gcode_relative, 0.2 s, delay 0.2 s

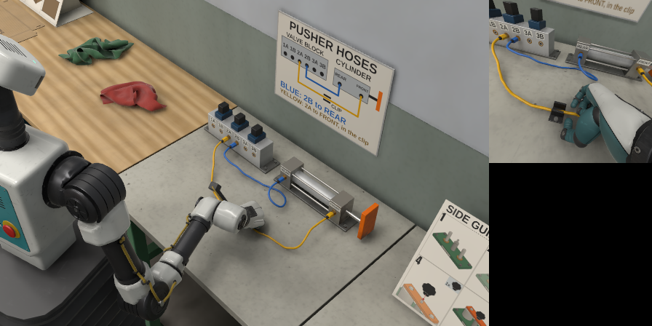R 466 -261 -2, 18 39 -90, 91 -41 0, 13, tips 17 27 106, 17 67 108, 6 44 74, -10 40 65, -22 39 59. Base. Camera -575 -873 1361, 63 37 -68, 50 -87 0

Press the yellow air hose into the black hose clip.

G91 G1 X-5.0 Y-4.4 Z23.8 A2.6 B-1.1 C0.0 S21.5
